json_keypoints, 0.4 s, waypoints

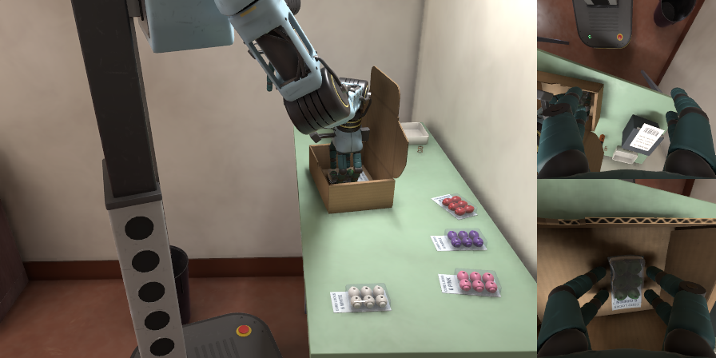R 406 16 25, 3 14 -99, 19 97 15, 51, tips 19 -34 131, 19 33 131, -19 33 131, -19 -34 131. L 310 183 197, 0 -1 -100, -1 100 -1, 112, tips 19 66 131, 19 -66 131, -19 -66 131, -19 66 131. Base. Camera -101 -964 600, 26 84 -48, 95 -32 -4
{"right": {"points": [402.7, -1.0, 144.0, 399.1, -18.2, 20.1, 413.0, 50.8, 30.5], "thumb": [18.6, -34.0, 130.7], "index": [18.6, 33.3, 130.7], "middle": [-18.6, 33.4, 130.7], "ring": [-18.6, -33.6, 130.8]}, "left": {"points": [310.3, 183.8, 316.6, 309.7, 248.8, 196.2, 310.5, 117.1, 197.1], "thumb": [18.6, 66.1, 131.1], "index": [18.6, -66.0, 131.1], "middle": [-18.6, -66.0, 131.1], "ring": [-18.6, 66.1, 131.1]}, "base": [0.0, 0.0, 0.000]}

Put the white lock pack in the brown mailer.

{"right": {"points": [401.9, -0.8, 149.3, 397.6, -22.2, 24.6, 413.5, 56.0, 36.8], "thumb": [18.6, -40.6, 130.7], "index": [18.6, 40.9, 130.7], "middle": [-18.6, 41.1, 130.6], "ring": [-18.6, -41.3, 130.8]}, "left": {"points": [309.5, 183.3, 316.6, 309.9, 248.6, 196.4, 310.6, 116.9, 196.9], "middle": [-18.6, -66.1, 131.0], "ring": [-18.6, 66.1, 131.0]}, "base": [0.1, 0.0, 0.000]}
